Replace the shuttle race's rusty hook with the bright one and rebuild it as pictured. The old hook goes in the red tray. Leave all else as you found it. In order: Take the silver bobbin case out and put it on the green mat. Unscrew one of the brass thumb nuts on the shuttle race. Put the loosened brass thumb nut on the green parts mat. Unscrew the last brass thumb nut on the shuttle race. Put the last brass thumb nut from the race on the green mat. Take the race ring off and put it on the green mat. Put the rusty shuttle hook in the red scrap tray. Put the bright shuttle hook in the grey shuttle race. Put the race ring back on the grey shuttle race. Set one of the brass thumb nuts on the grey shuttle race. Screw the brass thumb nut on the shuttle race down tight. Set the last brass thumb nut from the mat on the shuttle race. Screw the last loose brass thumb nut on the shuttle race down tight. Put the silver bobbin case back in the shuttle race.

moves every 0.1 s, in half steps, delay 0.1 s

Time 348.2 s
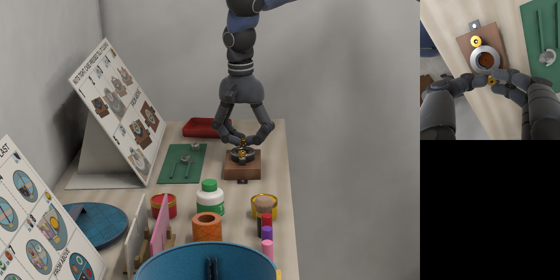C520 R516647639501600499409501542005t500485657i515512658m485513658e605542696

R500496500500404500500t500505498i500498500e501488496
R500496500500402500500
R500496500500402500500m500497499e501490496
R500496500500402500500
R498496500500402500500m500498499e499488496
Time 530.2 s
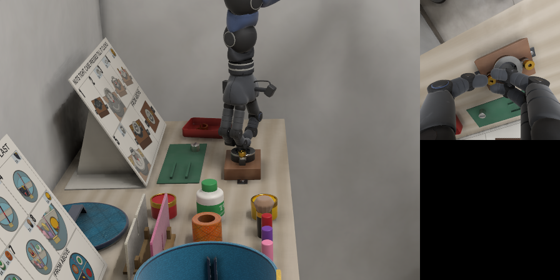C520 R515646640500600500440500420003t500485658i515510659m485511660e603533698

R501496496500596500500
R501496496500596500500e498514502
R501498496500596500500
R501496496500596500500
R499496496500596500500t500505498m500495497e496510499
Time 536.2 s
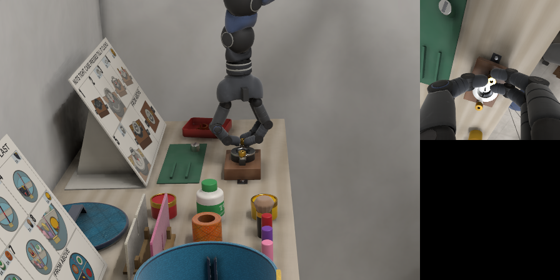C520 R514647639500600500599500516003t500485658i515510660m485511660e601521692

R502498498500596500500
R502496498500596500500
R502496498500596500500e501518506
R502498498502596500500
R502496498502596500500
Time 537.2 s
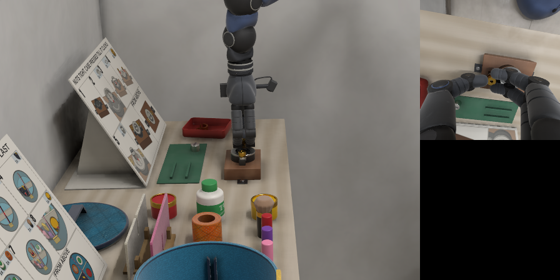C520 R515646640500600500493500400003t500485658i515510660m485511660e602530696

R501496496502596500500
R501496496500596500500e499518504
R501498496500596500500
R501496496500596500500e498514502
R501496496500596500500
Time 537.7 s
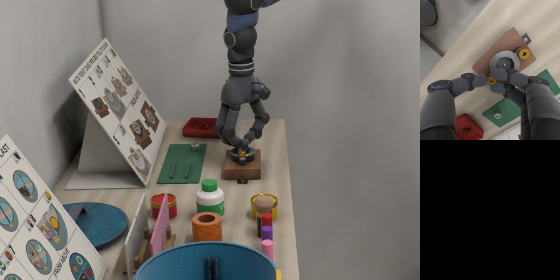C520 R515647639500600500418500443003t500485659i515510659m485511660e602533697

R501496496500596500500e498514502
R501496496500598500500
R501496496500596500500
R500496498500584500500t500504499i500498499m500497498e500510502
R500496498500546500500t500501500i500499500m500499500
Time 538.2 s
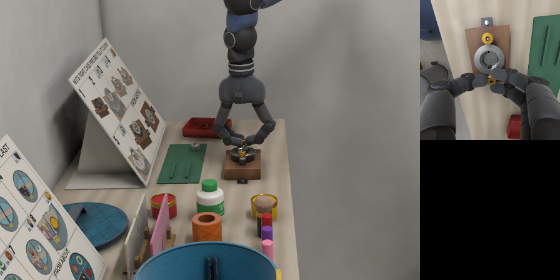C520 R515647639500600500405500530003t500485658i515510659m485511660e602537698

Rt500499500i500501500m500501500e499484496
R500498498500496500500t500498500i500502500m500502500
R500498498500482500500t500497499i500504499m500504499e497482493
R502498498500450500500t500496500i500504500m500505500
R502496500500420500500t500496499i500504500
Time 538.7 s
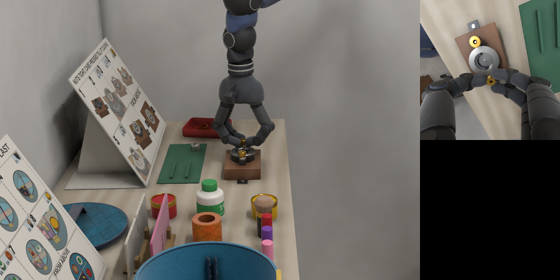C520 R515647639500600500410500544008t500482659i515512659m485513660e602533697

R502496500500406500500t500498499i500504500m500503500e500490498
R502496500500404500500t500501500i500503500m500502500
R502496498500404500500e499486496
R502498498500404500500
R500496500500404500500i500501501e499488496
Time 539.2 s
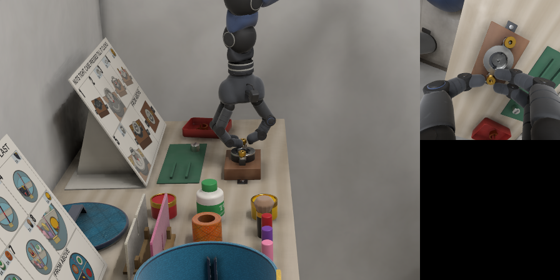C520 R515647639500600500407500463015t500480659i515517659m485518660e602529696

R500496500500404500500
R500496498500406500500e499486496
R500498498500408500500
R500496498500410500500e498502500
R500496500500410500500
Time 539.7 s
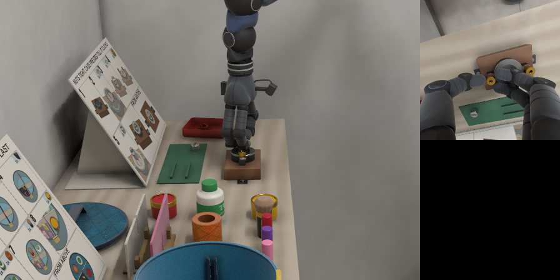C520 R515647640500600500470500405015t500480659i515518660m485518660e602525695

R498496500500408500500
R498496498500406500500e497488495
R499496496500406500500
R501496496500406500500e497486493
R501498496500404500500
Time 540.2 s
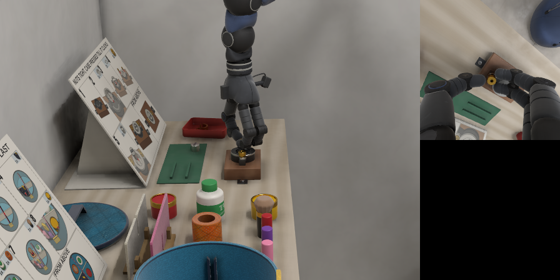C520 R514646640500600500554500416015t500480659i515518660m485518660e601523694

R501496496500404500500e497484493
R501496496500404500500
R501498496500404500500e496482491
R503498496498404500500
R501496496498402502500
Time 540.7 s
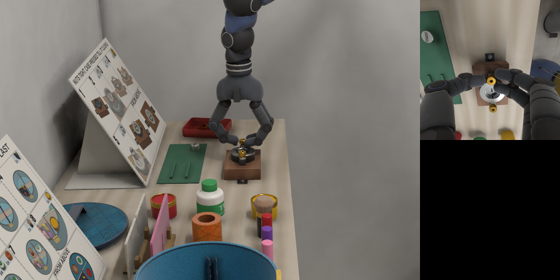C520 R514647639500600500599500490015t500480659i515518660m485518660e600518691

R503496496500402502500e498484491
R503496496500402500500
R501494494500400500500e493478486
R503498496500400500500
R503496496500400500500
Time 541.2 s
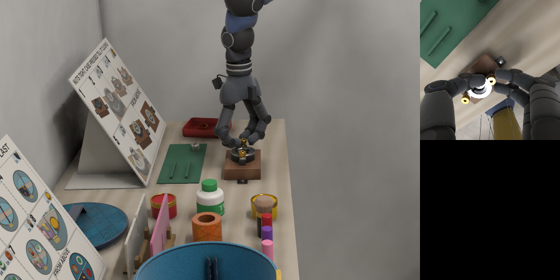C520 R514647639501600500568500573015t500480659i515518660m485518660e599513688

R504496499500400500500e497480487
R502496498500400502500
R504496499500400500500t500505500i500495500m500495500e497478487
R504496499500400500500
R502496498500416500500t500505500i500495500m500495500
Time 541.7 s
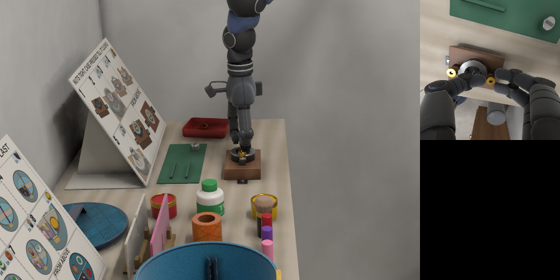C520 R515647639500600500481500598013t500481659i515517660m485517660e599506684

R502498498500456500500t500499500i500495500m500495500
R502498500500488500500i500495500m500499500
Rt500498499i500498500
Rt500503498i500500499m500499499
R503498496500514500500t500506497i500498498m500497498e500520510
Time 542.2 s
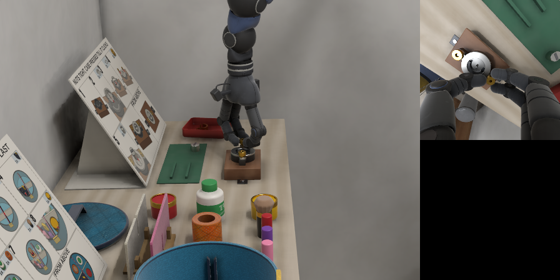C520 R515647639500600500445500584007t500482659i515511661m485512660e598504683

R501498496500552500500e507556534
R500496498500584500500i500497498
R500496500500596500500t500504498m500496498
R498496498502596500500t500505497i500496498
R500496498502596500500
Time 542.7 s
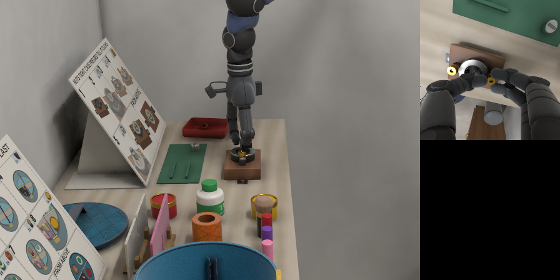C520 R515647639500600500495500600004t500484658i515510659m485511659e600513688

R500496498500596500500t500506497m500496498e501526513
R500496498500596500500t500506498
R500496500500596500500
R500496500500596500500e502522509
R500496500502596500500
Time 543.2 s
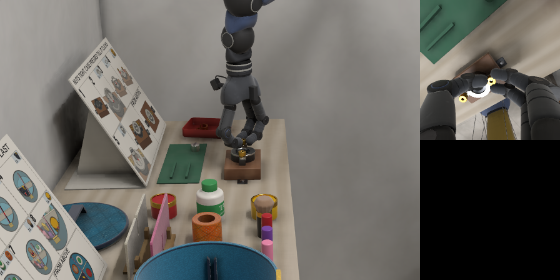C520 R514647639500600499575500566003t500485658i515510659m485511659e600519692

R502496498502596500500
R502498498500596500500e502518509
R502496500500596500500
R502496498502596500500
R502498498502596500500
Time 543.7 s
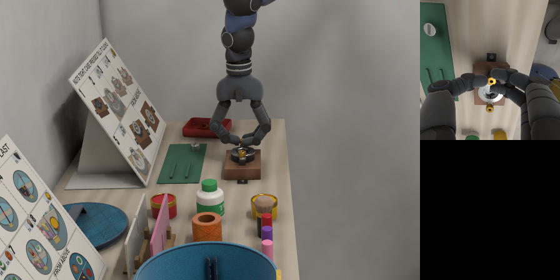C520 R514647639500600499598500482003t500485658i515510659m485511659e601523694

R502496498500596500500e501518506
R502496498500596500500
R502496498500596500500
R502496498500596500500e501520506
R503496496502596500500
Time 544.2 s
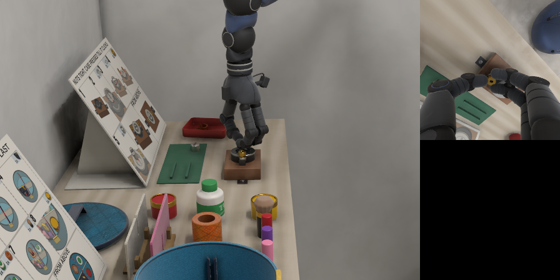C520 R515647640500600500547500412003t500485658i515510659m485511659e602529696

R503496496502596500500e499514504
R503498496500596500500
R503496496500596500500e501514504
R501496496500596500500
R501496496500596500500
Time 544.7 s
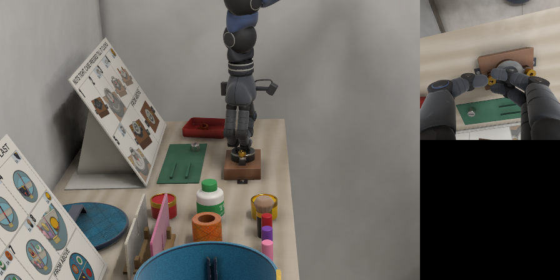C520 R515647640500600500460500408003t500485659i515510659m485511659e602532697

R501496496500596500500e501514504
R501498496500596500500
R501496496502596500500
R501496496500596500500e498514502
R499498496500596500500
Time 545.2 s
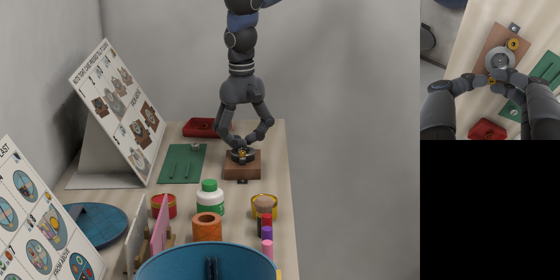C520 R515647639500600500403500475003t500485659i515510659m485511659e603536698

R499496496500596500500
R500496498500588500500t500504498i500498500m500497499e500512502
R500496498500550500500t500501500i500499500m500499500
R500496498t500499500i500501500m500501500e499484496
R500498498500498500500t500498500i500502500m500502500e497480493
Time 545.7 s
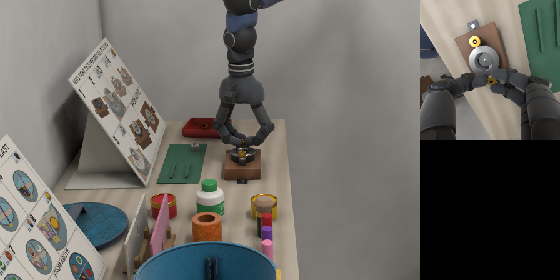C520 R515647639500600500412500548004t500484659i515510660m485511660e602538698

R500496498500486500500t500497500i500504500m500504500e499484496
R502498498500452500500t500496500i500505500m500504500
R502496500500420500500t500497499m500504499e500490498
R504498501500408500500i500504500m500503500
R502496500500406500500t500501500e499488496
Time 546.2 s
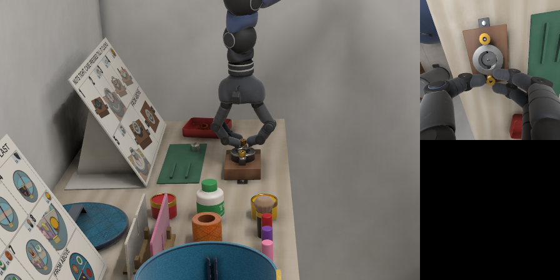C520 R515647639500600500402500518013t500480659i515515660m485516659e602533697

R502498500500404500500t500501500
R500496500500404500500e499486496
R500496498500404500500
R500496498500404500500
R500496498500404500500e497490495
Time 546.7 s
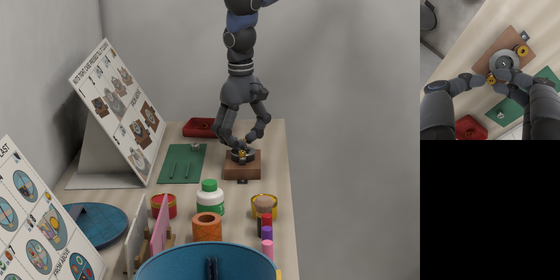C520 R515647640500600500425500434015t500480658i515518660m485518660e602529696

R500496500500406500500
R500496498500406500500e497484493
R500498498500406500500e500500500
R498496498500408500500
R498498498500412500500
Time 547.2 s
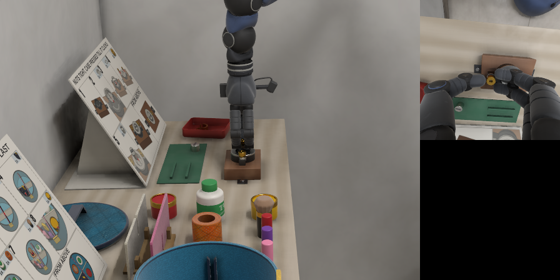C520 R515647640500600500504500400015t500480658i515518660m485518660e602526695

R500498498500410500500e497490495
R500496498500406500500
R501494496500404502500e497486493
R501498496500404500500
R501496496500404500500e495488493
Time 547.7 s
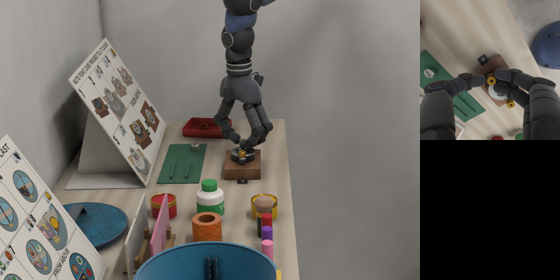C520 R514647640500600500579500438015t500480658i515518660m485518660e601523693

R501496496500406500500
R501496496500406500500e497486493
R503498496500404500500e496482491
R501496496500404500500
R501496496500404500500e494482489
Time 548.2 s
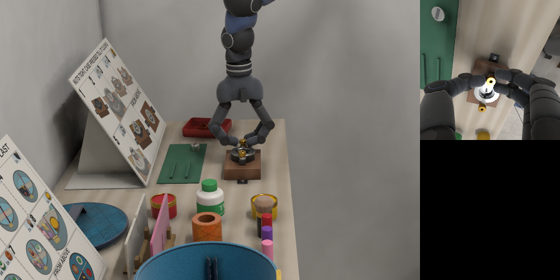C520 R514647639500600500597500523015t500480658i515518660m485518660e600518691

R503498496498402500500
R505496497498400500500e500482492
R505496497500400502500
R503496496500400502500e495480487
R502496498500400500500
